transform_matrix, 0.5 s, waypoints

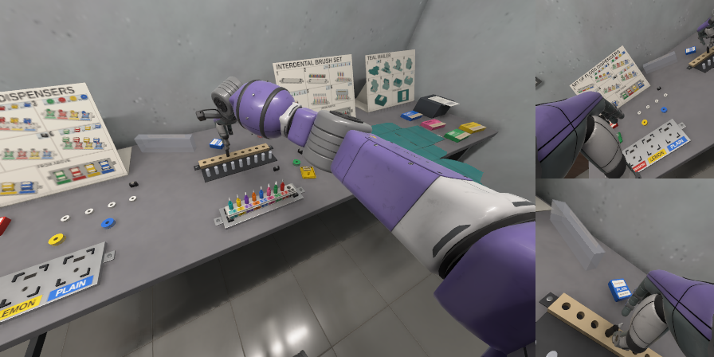R 751 -133 76, -1 1 -100, 100 0 -1, 14, tips 15 27 124, 15 68 126, 6 43 74, -10 40 66. L 380 359 322, 0 0 -100, -100 0 0, 96, tips 15 12 123, 21 -106 124, 4 -106 125, -13 -107 122. Base. Head -25 45. Camera 185 -35 441, 64 -31 -70, -43 -90 0
right matrix: 0.000 1.000 -0.012 0.751 1.000 0.000 0.005 -0.133 0.005 -0.012 -1.000 0.076; gripper: 0.014; thumb: 0.015 0.027 0.124; index: 0.015 0.068 0.126; middle: 0.006 0.043 0.074; ring: -0.010 0.040 0.066
left matrix: 0.000 -1.000 0.000 0.380 -1.000 0.000 0.001 0.359 -0.001 0.000 -1.000 0.322; gripper: 0.096; thumb: 0.015 0.012 0.123; index: 0.021 -0.106 0.124; middle: 0.004 -0.106 0.125; ring: -0.013 -0.107 0.122
base: 0.000 0.000 0.000
head: -0.445 0.778

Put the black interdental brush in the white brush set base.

right matrix: 0.002 1.000 0.001 0.754 1.000 -0.002 0.002 -0.134 0.002 0.001 -1.000 0.044; thumb: 0.015 0.026 0.124; middle: 0.006 0.044 0.074
left matrix: 0.000 -1.000 0.000 0.379 -1.000 0.000 -0.001 0.358 0.001 0.000 -1.000 0.322
head: -0.443 0.777
